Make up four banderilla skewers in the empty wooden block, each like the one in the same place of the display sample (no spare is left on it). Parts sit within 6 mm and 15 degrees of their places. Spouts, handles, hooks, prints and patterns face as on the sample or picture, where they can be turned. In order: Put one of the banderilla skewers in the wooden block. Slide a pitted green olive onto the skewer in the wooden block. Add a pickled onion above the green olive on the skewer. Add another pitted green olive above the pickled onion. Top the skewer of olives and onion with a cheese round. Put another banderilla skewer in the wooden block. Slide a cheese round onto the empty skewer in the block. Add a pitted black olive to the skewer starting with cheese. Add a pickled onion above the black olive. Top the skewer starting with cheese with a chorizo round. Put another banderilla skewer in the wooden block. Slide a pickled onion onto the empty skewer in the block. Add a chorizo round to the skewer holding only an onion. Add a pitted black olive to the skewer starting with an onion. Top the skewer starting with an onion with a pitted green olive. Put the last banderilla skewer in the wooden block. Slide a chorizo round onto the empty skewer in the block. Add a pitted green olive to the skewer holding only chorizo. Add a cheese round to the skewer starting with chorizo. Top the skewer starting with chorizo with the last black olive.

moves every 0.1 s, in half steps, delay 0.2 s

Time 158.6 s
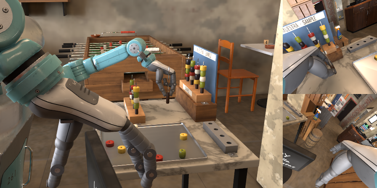C518 R487554329500600500600500510096t515488623i521606624m504606625e430553283 L521586526508593464402500479002t515465624i516442625m506455564e428570544

L425500582500512500500
L420502577500510502500
L414502568500510502500
L413504561500510500500
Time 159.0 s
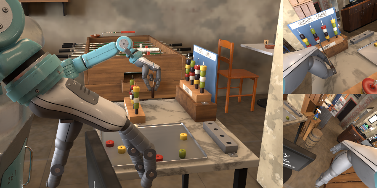C518 R487554329500600500600500510096t515488623i521606624m504606625e430553283 L508586541505593463401500486002t515465624i516442625m506455564e415570548

L424510551500508500500
L440514540500506500500
L466514524
L488510510
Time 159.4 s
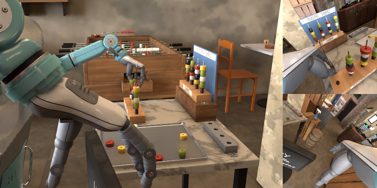C518 R487553329500600500600500510096t515488623i521606624m504606625e430553283 L492588552504593463400501492002t515465624i516442625m506455564e402569549

hold
L500502500500500502500
hold
hold
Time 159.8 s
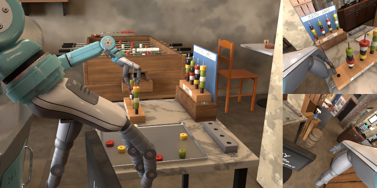C518 R487554329500600500600500510096t515488623i521606624m504606625e430553283 L490590554503593462400500492002t515465624i516442625m506455564e401569550

hold
L493506492
L485512485
L486516489500500498500
L495516495
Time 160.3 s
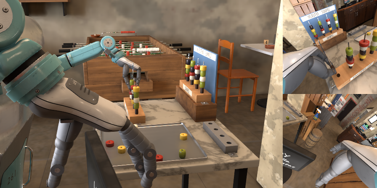C518 R487554329500600500600500510096t515488623i521606624m504606625e430553283 L489591552503593463400500492002t515465624i516442625m506455564e398568550

L500522500
L500526500
L500528500
L500528500
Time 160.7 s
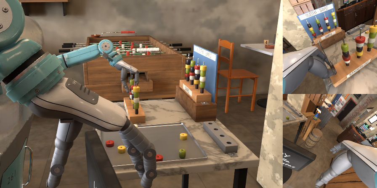C518 R487554329500600500600500510096t515488623i521606624m504606625e430553283 L488594552504593463400501492002t515465624i516442625m506455564e396568549

L500518500
hold
hold
hold
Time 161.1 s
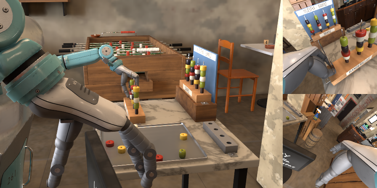C518 R487553329500600500600500510096t515488623i521606624m504606625e430553283 L488599551504593463400501493002t515465624i516442625m506455564e395568549

hold
L500500500t501493498i501507498m500500499
L500498500t500498499i500502499
Lt500501500i500499500m500500501
L500498500t500501500i500499500m500500501
L500496500t500502500i500498500
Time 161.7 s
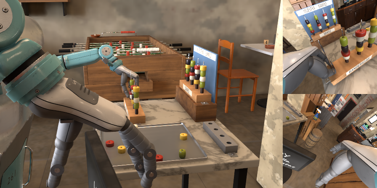C518 R487554329500600500600500510096t515488623i521606624m504606625e430553283 L488598551503593463400501492003t515466624i516442625m507455563e395568549

L500490500t500502500i500498500
L500474500t500506500i499494500m500500501
L500454500500498500500t500511500i499488500m500501505
L500426500500494500500t500515500i499485500m500500504
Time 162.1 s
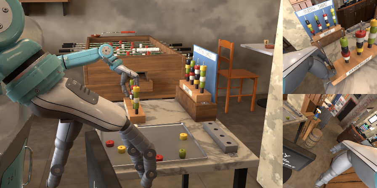C518 R487554329500600500600500510096t515488623i521606624m504606625e430553283 L488597551503593462400501492006t515469624i516439625m507455564e395568549

L501406496500492500500t500511500m500501506
L504400480500492500500i500494500m500500505
L508406461500490500500m500501505
L514426433500490500500
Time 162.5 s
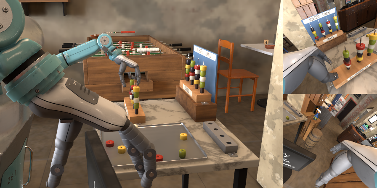C518 R487553329500600500600500510096t515488623i521606624m504606625e430553283 L488581551505593463401501488028t515483624i515424625m507456570e400568549

L516450414500490500500
L519476400500492502500e522492501
L522490394500492500500e523492499
L523498392500490500500
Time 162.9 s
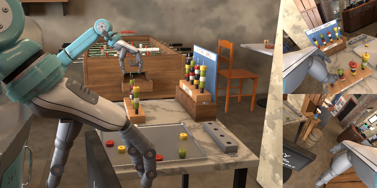C518 R487553329500600500600500510096t515488623i521606624m504606625e430553283 L491567534507593464402500481029t515484624i515423625m507457574e407567549

L521500392498490500500
L521500392498490500500
L521502392498490500500
L523510392500490500500
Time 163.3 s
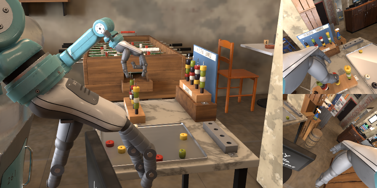C518 R487554329500600500600500510096t515488623i521606624m504606625e430553283 L496567511510593464404501474029t515484624i515423625m507457574e414566548

L522518394500492500500e566492479
L522526396498492500500e567490473
L520532398498490500500
L521540400500490500500
